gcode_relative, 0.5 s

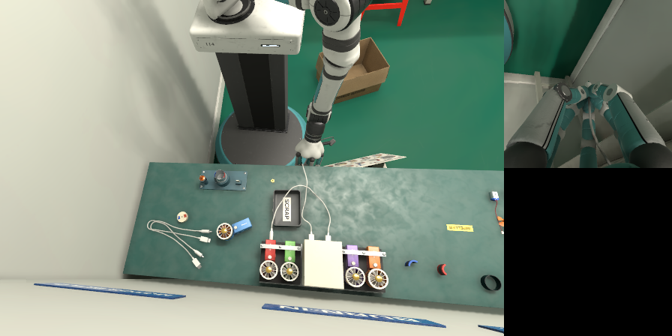R 376 273 687, 52 -10 -85, 79 -33 52, 1, tips 0 -9 146, 10 -3 147, 6 7 146, -3 7 147, -7 -3 147. Base. Camera 775 255 1681, -36 -18 -92, -16 98 -13

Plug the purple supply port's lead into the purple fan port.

G91 G1 X-14.7 Y-2.0 Z103.3 A4.9 B-0.8 C-9.2 S0.0
M100 (thumb) 0.0 2.9 -0.7
M100 (index) -4.2 1.1 -2.6
M100 (middle) -3.1 -4.1 -2.9
M100 (ring) 2.0 -3.3 -2.3
M100 (little) 4.2 1.2 -3.2
